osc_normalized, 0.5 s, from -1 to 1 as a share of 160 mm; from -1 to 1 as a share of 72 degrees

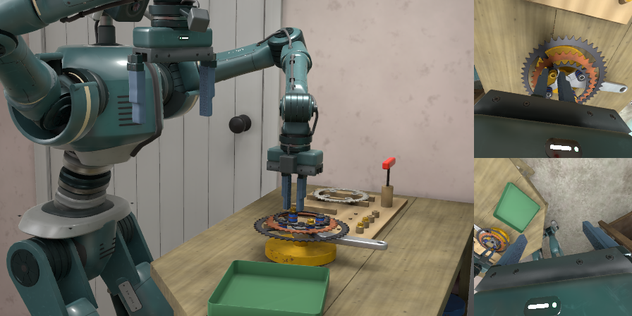R 436 -400 1206, 0 1 -100, -39 -92 0, 110. L 448 80 950, 0 0 -100, 100 -5 0, 20. Base. Camera 945 -1261 1339, -42 89 -20, 90 43 1

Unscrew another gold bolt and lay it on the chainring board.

[0.000, 0.000, 0.000, 0.000, 0.000, 0.000, -1.00, -0.002, 0.000, -0.001, 0.000, 0.000, -0.683, 0.64, 0.000, 0.000, 0.000]
